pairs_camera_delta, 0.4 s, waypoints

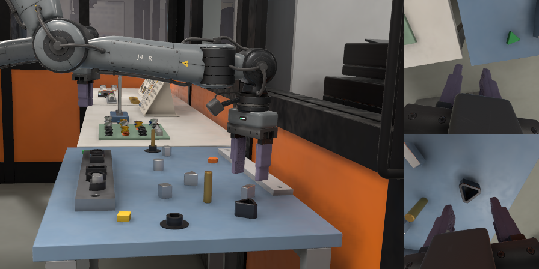R 96 73 997, -3 99 17, 63 15 -77, 58. L -378 -104 1609, -3 98 17, -17 17 -97, 30. Base. Camera 333, 3 -99 -17

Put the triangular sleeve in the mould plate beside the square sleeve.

R: position x=+0 y=+50 z=+10 | L: position x=+0 y=+0 z=-1 | base forward=+0 left=+0 turn_left=+0.0
